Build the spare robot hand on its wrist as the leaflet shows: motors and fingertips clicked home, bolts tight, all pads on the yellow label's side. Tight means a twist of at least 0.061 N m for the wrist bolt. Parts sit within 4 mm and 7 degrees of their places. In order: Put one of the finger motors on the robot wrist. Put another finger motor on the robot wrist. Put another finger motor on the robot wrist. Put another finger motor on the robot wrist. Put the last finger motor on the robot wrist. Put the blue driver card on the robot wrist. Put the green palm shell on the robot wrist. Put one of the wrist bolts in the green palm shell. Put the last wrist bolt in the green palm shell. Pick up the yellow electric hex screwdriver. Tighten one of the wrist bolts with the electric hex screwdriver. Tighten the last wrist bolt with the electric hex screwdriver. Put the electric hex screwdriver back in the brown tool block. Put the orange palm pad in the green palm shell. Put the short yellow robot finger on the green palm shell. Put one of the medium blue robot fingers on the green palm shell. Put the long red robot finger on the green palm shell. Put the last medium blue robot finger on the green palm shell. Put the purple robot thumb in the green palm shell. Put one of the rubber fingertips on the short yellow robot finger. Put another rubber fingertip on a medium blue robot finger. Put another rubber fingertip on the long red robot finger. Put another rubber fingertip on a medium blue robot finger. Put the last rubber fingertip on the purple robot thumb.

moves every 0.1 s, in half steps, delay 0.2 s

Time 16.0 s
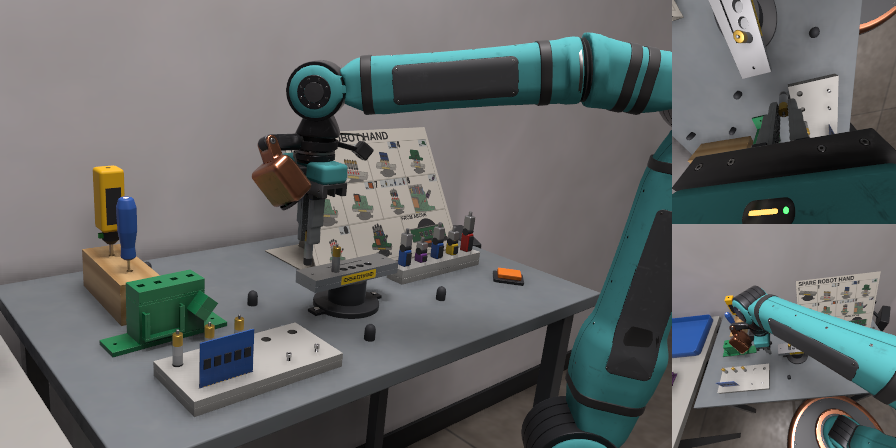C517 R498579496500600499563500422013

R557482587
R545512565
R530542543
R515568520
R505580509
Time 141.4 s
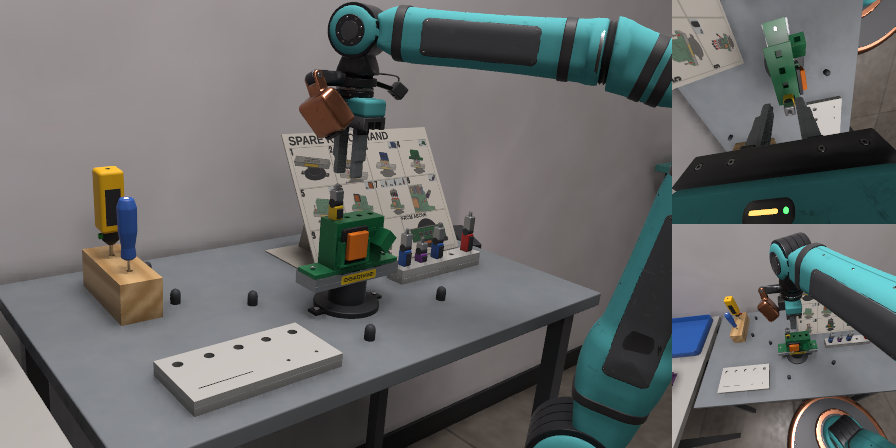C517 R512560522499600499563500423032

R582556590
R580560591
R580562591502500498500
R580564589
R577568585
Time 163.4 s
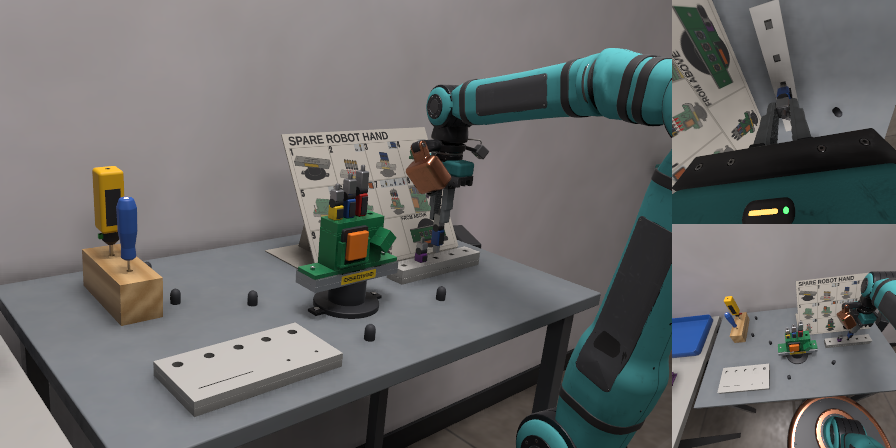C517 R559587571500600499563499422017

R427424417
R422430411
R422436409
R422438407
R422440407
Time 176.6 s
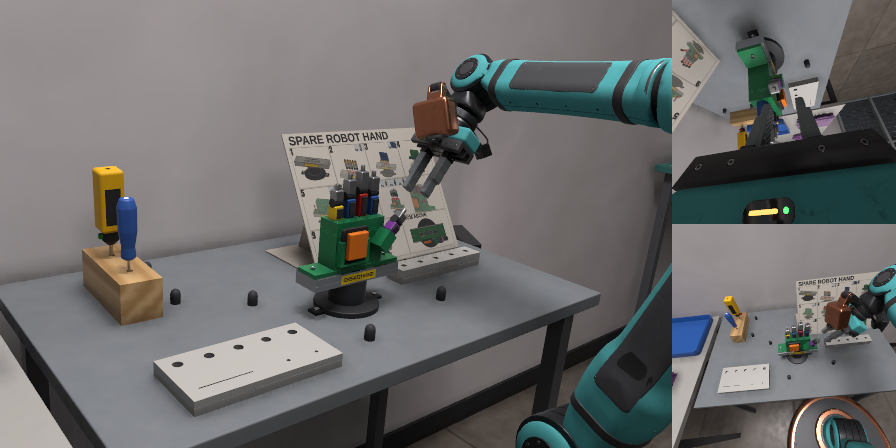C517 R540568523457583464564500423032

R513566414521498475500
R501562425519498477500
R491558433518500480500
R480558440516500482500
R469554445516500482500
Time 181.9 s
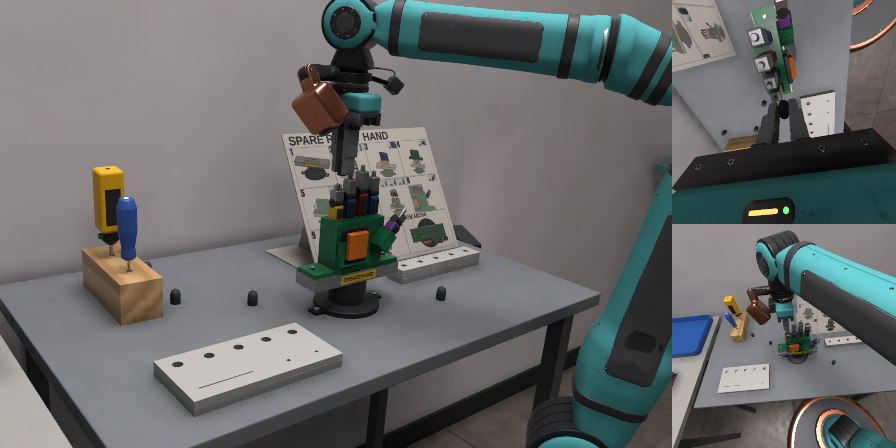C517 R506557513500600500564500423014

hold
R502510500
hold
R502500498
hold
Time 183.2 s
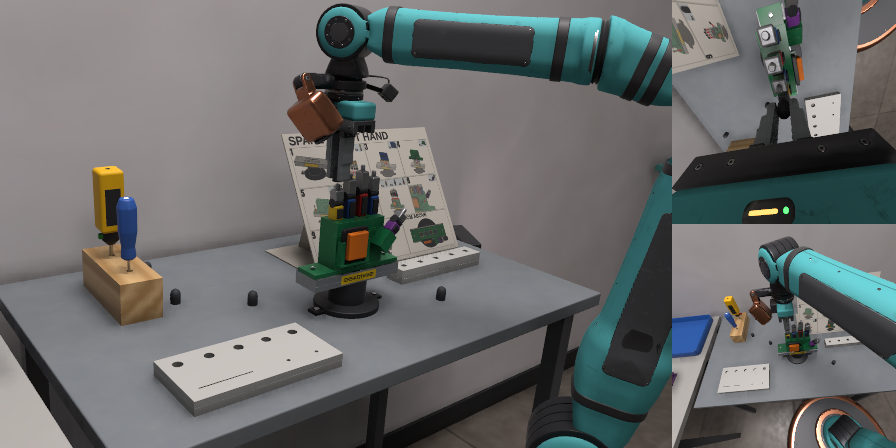C517 R505561514500600500564500423017

R502516500
R502520500
R502522498
R502522498
R500520498
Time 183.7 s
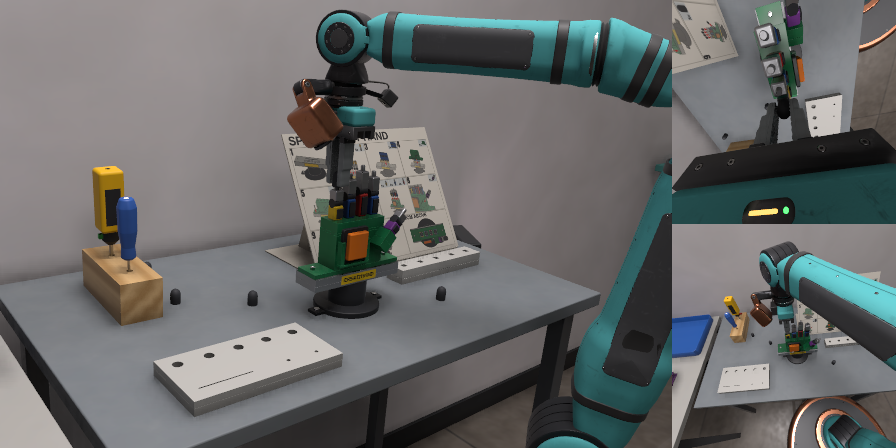C517 R505563514500600500564500423017

R500512498
R500508498
R500502498
R502500498
hold
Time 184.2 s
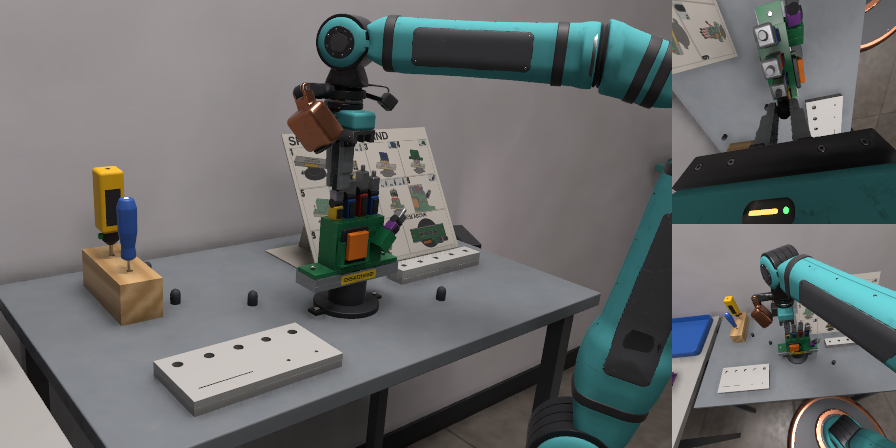C517 R505564514500600500564500423017

hold
R502500498500500502515
hold
hold
R502498500500500500500
hold
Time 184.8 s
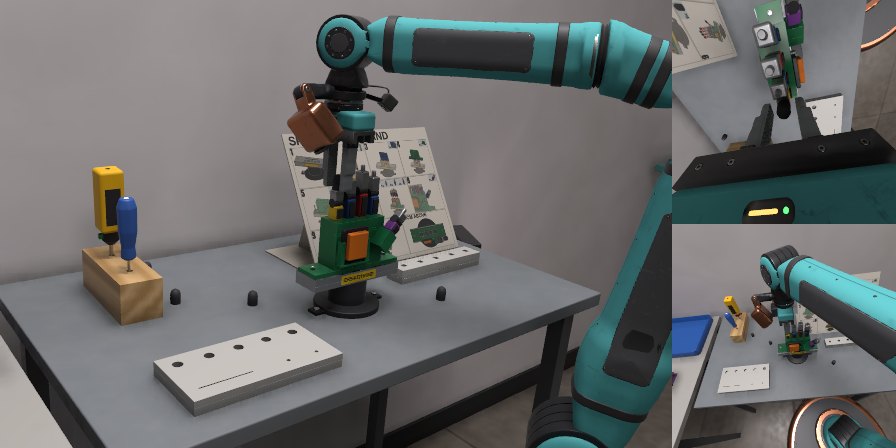C517 R505564514500600500564500423032

hold
R502478498
R502456498
R502426498
R500412498
R494426499
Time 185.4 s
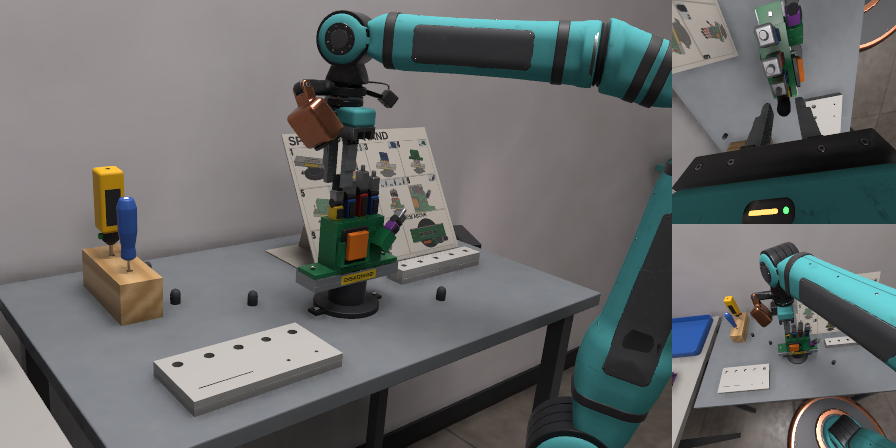C517 R505560514500600500564500423032

R482458498
R466512498
R449558498
R441594499
R437610500
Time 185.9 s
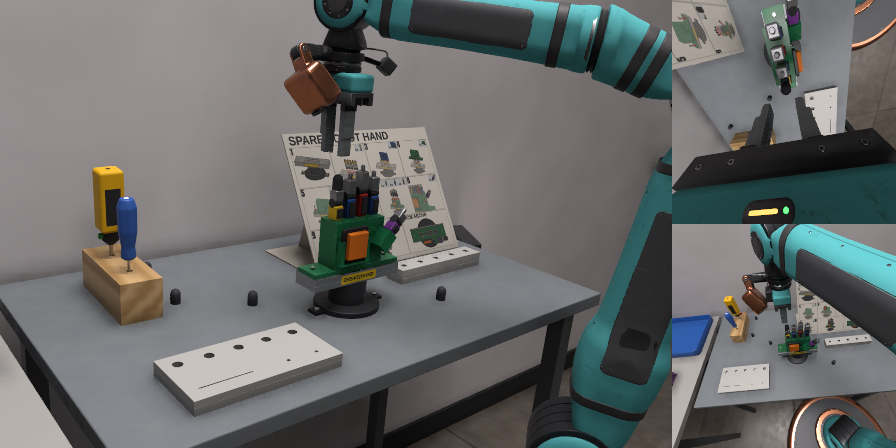C517 R501552514500600500564500423032

R437618498
R435620498
R435620498
R437620500
R439620500
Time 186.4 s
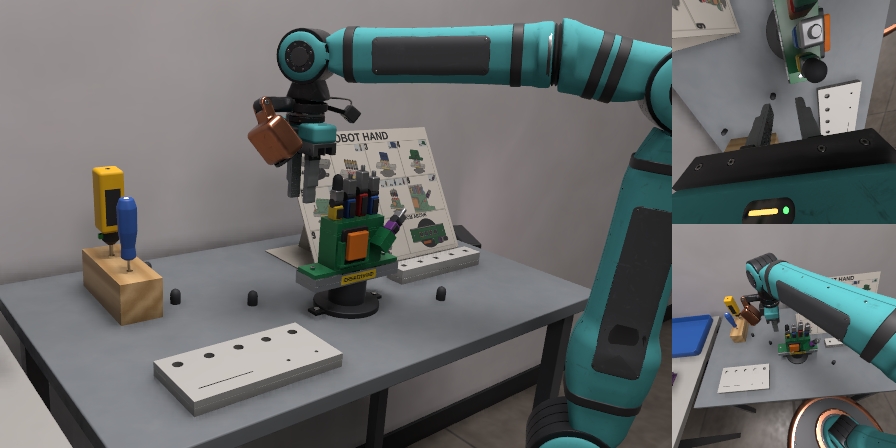C517 R487576514500600500564500423032

R439618500
R445612499
R455598498
R472576500
R486552500
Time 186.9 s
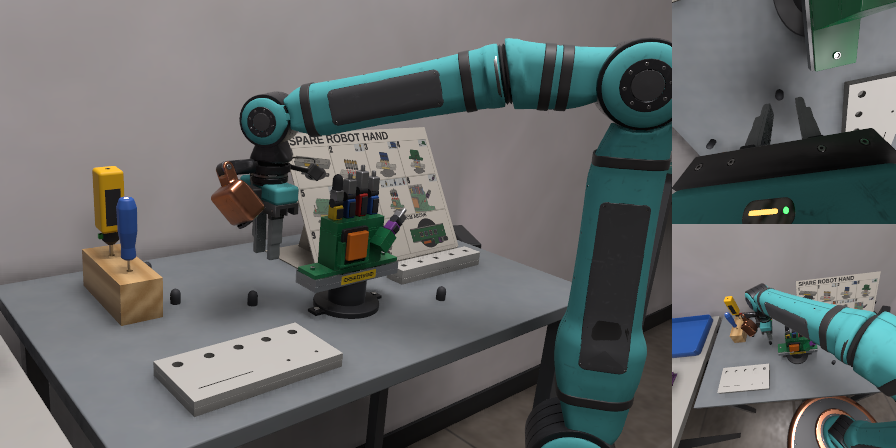C517 R474601514500600500564500423032

R496526501
hold
hold
R502498500
hold
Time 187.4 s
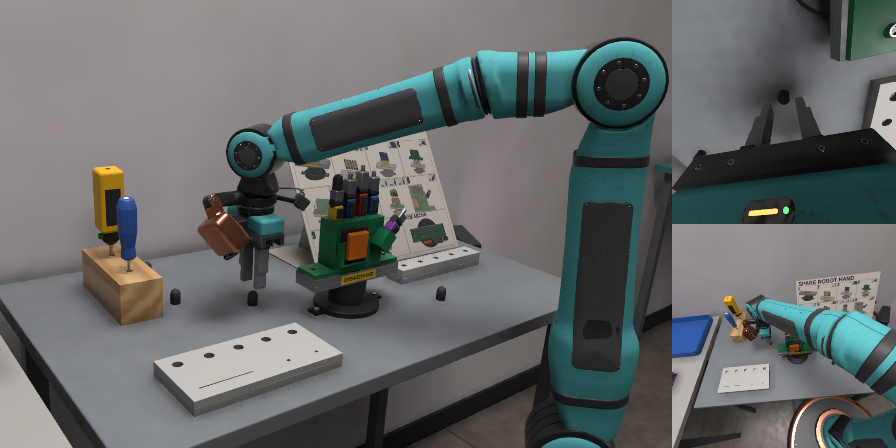C517 R471610514500600500564500423032

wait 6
R504506499
R504518499
R504534499
R502542500
R502538500
R502526500
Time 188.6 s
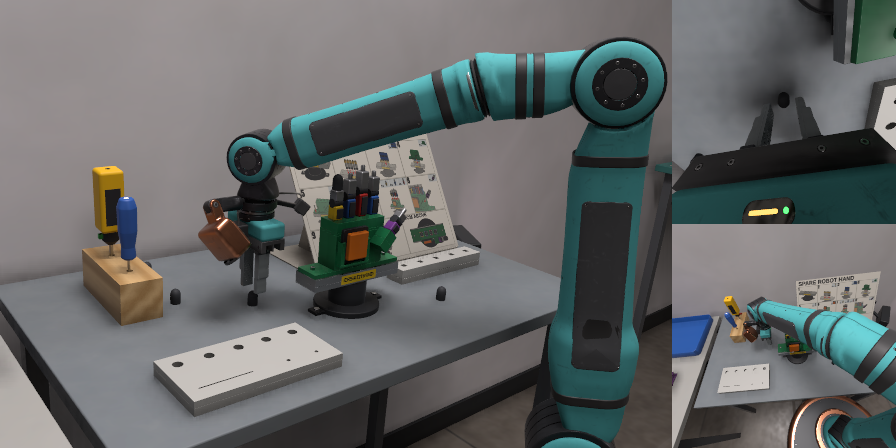C517 R471614514500600500564500423032

R502512500500500500500
hold
hold
R502498500500500500468
hold
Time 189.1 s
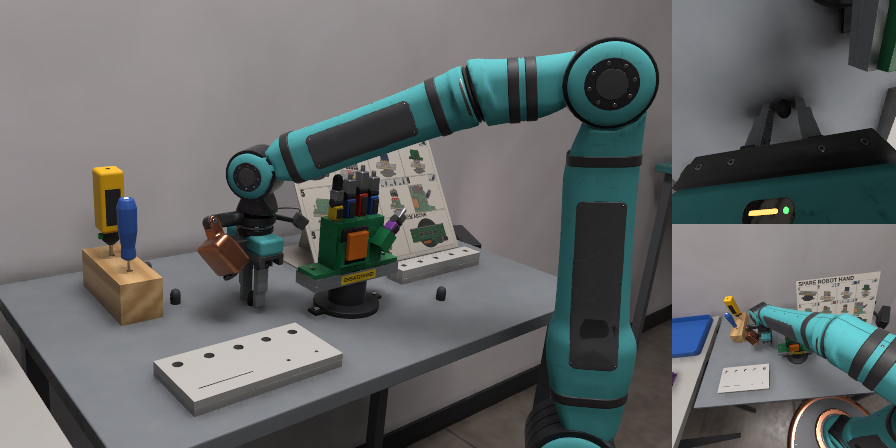C517 R471619514500600500564500423032

hold
hold
hold
hold
R504476499
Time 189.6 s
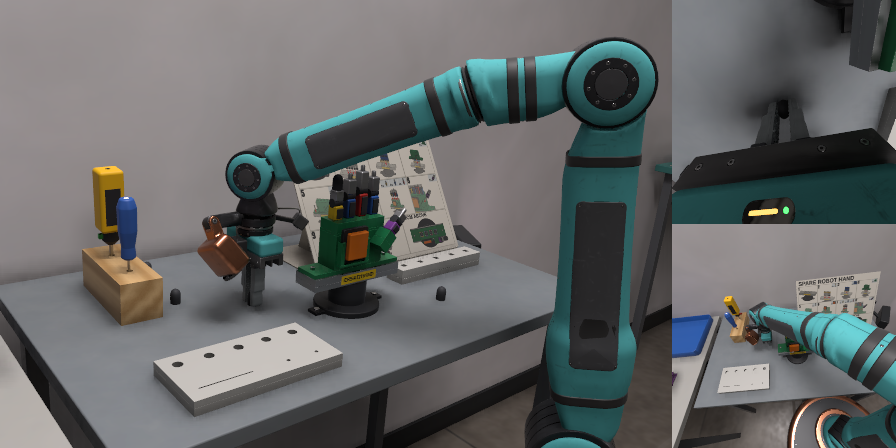C517 R471619514500600500564500423014

R504452499
R504414499
R506384499
R510366501
R514360500
R522360501
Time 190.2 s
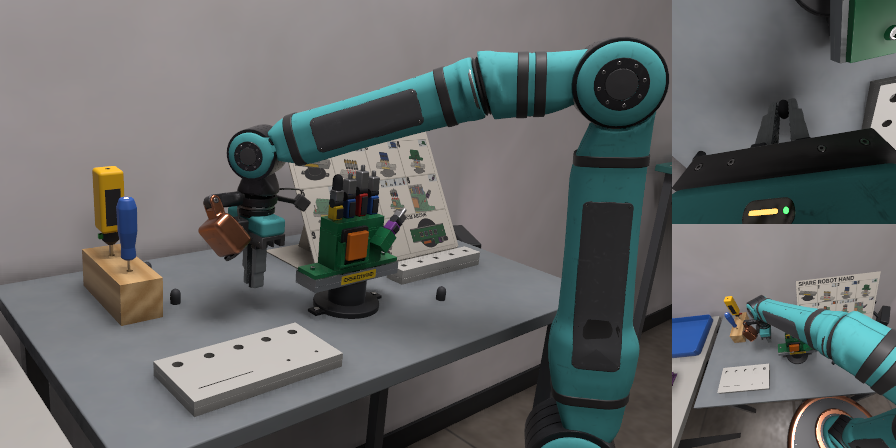C517 R472604514500600500564500423014

R529360502
R539362503
R549366504
R567378506
R586392509
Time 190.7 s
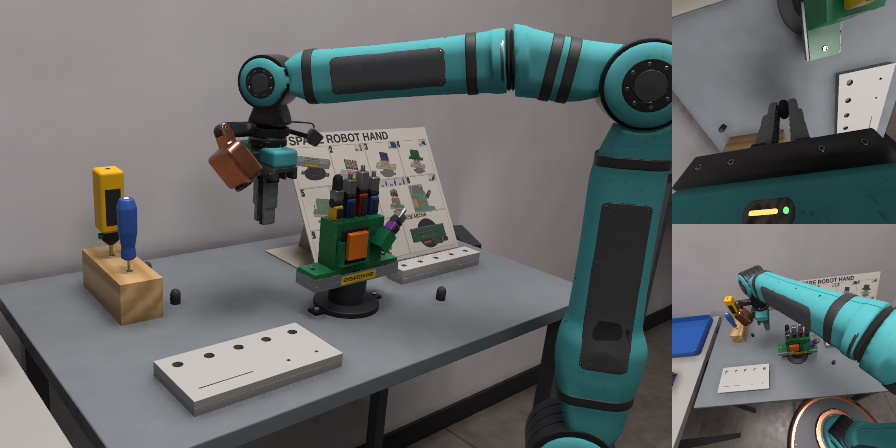C517 R477575515500600500564500423014

R606412511
R621434513
R623458513
R612476512
R584494508
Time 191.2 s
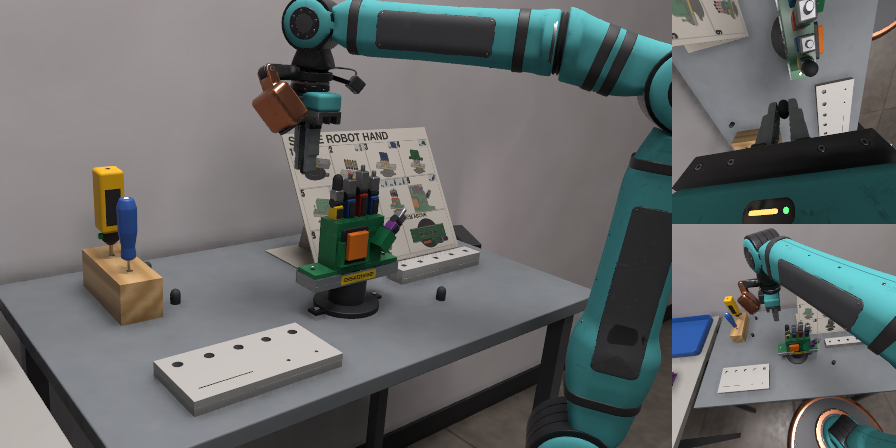C517 R496556517500600500564500423014

R553508505
R527512503
R510508501
hold
R502498498
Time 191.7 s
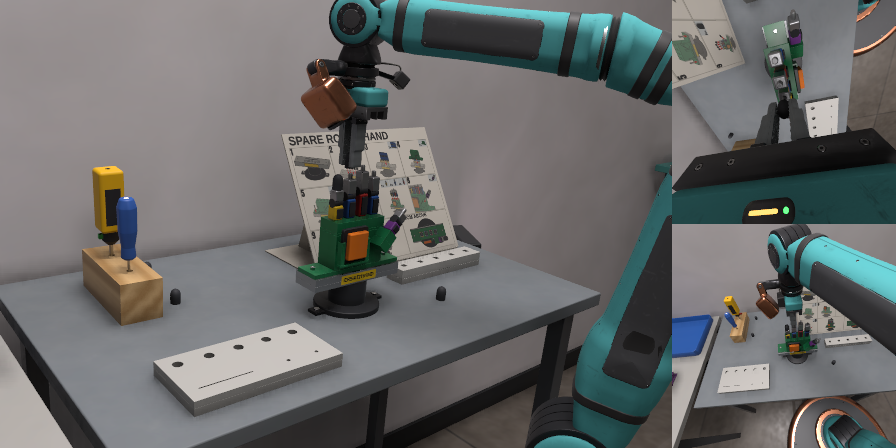C517 R510556519500600500564500423015

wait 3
R502500498
R502502498
R502504498
R502506500
R502510500
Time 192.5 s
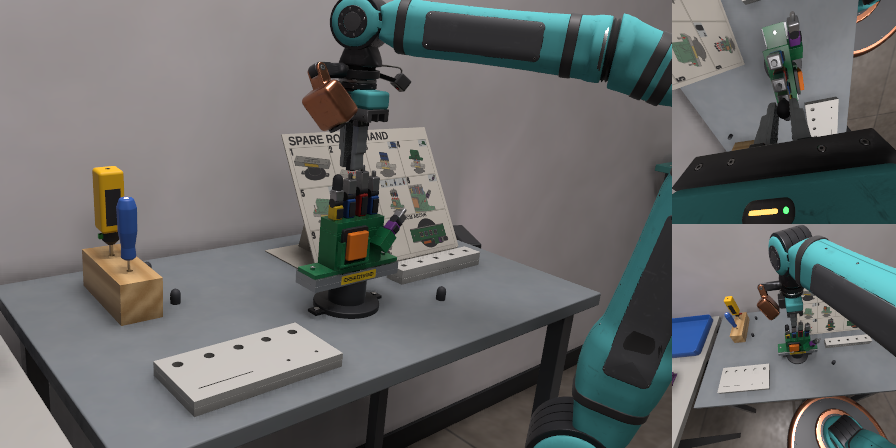C517 R510556518500600500564500423017

R502514500
R502518498
R502520498
R502520498
R502522500
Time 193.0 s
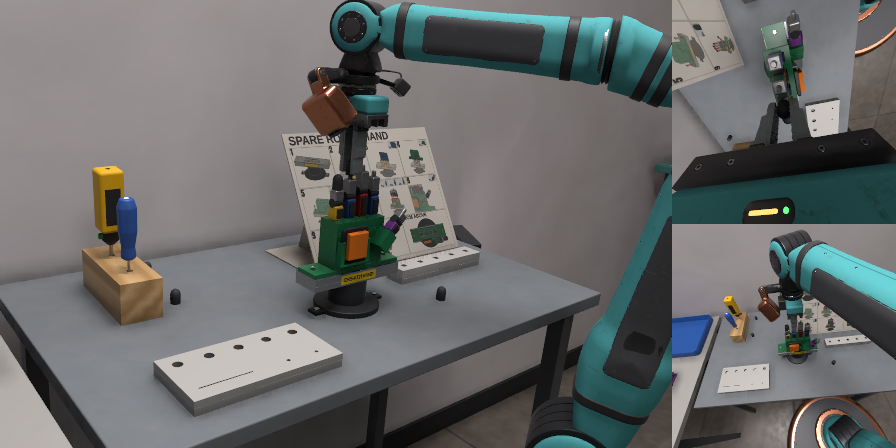C517 R510559518500600500564500423017

hold
hold
R502506498
R502500498
hold
hold
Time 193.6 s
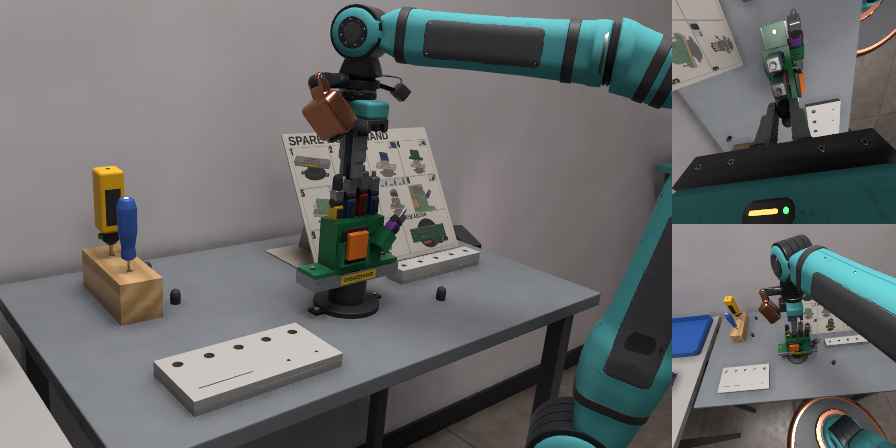C517 R510560518500600500564500423017

hold
R502500498500500502515
hold
hold
hold
hold
